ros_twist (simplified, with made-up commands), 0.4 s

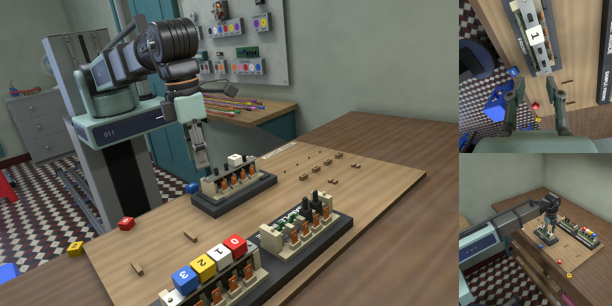R 693 -45 119, 0 0 -100, 96 -28 0, 40. Base. Camera 1196 -319 352, -76 53 -38, 62 77 -15

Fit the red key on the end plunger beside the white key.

twist: {linear: {x: -0.078, y: -0.228, z: -0.048}, angular: {x: 0.00, y: 0.01, z: -0.96}}
gripper: {position: 0.040}
cmd_vel: {linear: {x: 0.000, y: 0.000}, angular: {z: 0.000}}
